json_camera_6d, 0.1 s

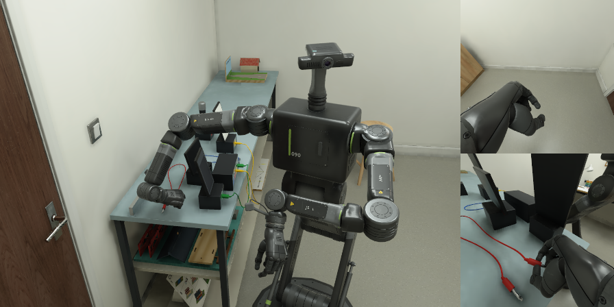R -248 222 1782, -8 54 84, 94 -23 24, 1, tips 17 35 106, 18 57 108, 6 45 63, -10 43 56, -22 42 51. L 90 361 1229, -40 83 38, -31 -52 80, 5, tips 15 -33 122, 16 -61 123, 6 -44 73, -10 -40 65, -22 -39 59. Base. Camera 1078, -5 -88 -47
{"right": {"position": [-0.248, 0.222, 1.782], "rotation": [-0.318, -0.810, 0.492, 0.944, -0.227, 0.238], "gripper": 0.001, "thumb": [0.017, 0.035, 0.106], "index": [0.018, 0.057, 0.108], "middle": [0.006, 0.045, 0.063], "ring": [-0.010, 0.043, 0.056], "little": [-0.022, 0.042, 0.051]}, "left": {"position": [0.090, 0.361, 1.229], "rotation": [-0.862, -0.200, -0.466, -0.312, -0.516, 0.798], "gripper": 0.005, "thumb": [0.015, -0.033, 0.122], "index": [0.016, -0.061, 0.123], "middle": [0.006, -0.044, 0.073], "ring": [-0.010, -0.040, 0.065], "little": [-0.022, -0.039, 0.059]}, "base": [0.000, 0.000, 0.000]}

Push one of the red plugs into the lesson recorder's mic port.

{"right": {"position": [-0.230, 0.222, 1.752], "rotation": [-0.186, -0.816, 0.547, 0.981, -0.121, 0.152], "gripper": 0.000, "thumb": [0.019, 0.046, 0.100], "index": [0.020, 0.045, 0.101], "middle": [0.006, 0.044, 0.063], "ring": [-0.011, 0.043, 0.056], "little": [-0.022, 0.042, 0.051]}, "left": {"position": [0.085, 0.342, 1.250], "rotation": [-0.837, -0.225, -0.499, -0.254, -0.648, 0.718], "gripper": 0.000, "thumb": [0.016, -0.047, 0.118], "index": [0.018, -0.047, 0.119], "middle": [0.006, -0.044, 0.070], "ring": [-0.010, -0.040, 0.062], "little": [-0.021, -0.039, 0.056]}, "base": [0.000, 0.000, 0.000]}
